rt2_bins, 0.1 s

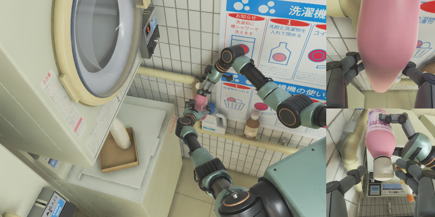R 699 4 1081, 27 44 -85, -84 54 1, 55, tips 0 -36 145, 12 36 147, -12 36 146. L 701 15 941, 59 -65 -47, -74 -68 0, 55, tips 0 40 145, 12 -31 146, -12 -32 146. Camera -39 409 2141, 55 -16 -82, -43 -90 -12

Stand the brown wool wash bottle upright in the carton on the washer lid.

0 121 118 128 129 132 118 142 128 128 128 128 128 128 128 128 128 128 136 128 128 128 134 173 128 128 128 128 128 128 128 128 128
